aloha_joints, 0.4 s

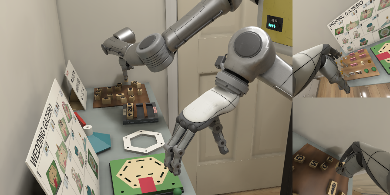R joints 57 10 105 83 -75 -55 33, 364 -720 73, 1 1 -100, -40 -92 -2, 8, tips 16 34 134, 17 70 135, 7 47 72, -11 44 64. L joints 30 44 -39 135 25 -99 62, 552 200 218, 0 0 -100, -100 0 0, 104, tips 9 10 133, 25 -112 135, 6 -113 135, -11 -113 131. Torso joints 812. Base. Camera 866 688 596, -36 -84 -39, -91 41 -5
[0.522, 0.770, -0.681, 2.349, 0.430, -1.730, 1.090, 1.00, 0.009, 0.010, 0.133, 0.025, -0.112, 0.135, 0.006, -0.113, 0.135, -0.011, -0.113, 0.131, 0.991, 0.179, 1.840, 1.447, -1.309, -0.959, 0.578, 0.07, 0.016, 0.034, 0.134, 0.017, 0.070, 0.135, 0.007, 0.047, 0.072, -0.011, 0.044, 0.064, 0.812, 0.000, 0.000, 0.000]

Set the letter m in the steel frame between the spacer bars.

[0.523, 0.770, -0.679, 2.351, 0.433, -1.731, 1.090, 1.00, 0.009, 0.010, 0.133, 0.025, -0.112, 0.135, 0.006, -0.113, 0.135, -0.011, -0.113, 0.131, 1.111, 0.122, 1.912, 1.483, -1.531, -1.197, 1.112, 0.00, 0.017, 0.045, 0.131, 0.018, 0.059, 0.133, 0.007, 0.048, 0.068, -0.011, 0.045, 0.061, 0.811, 0.000, 0.000, 0.000]
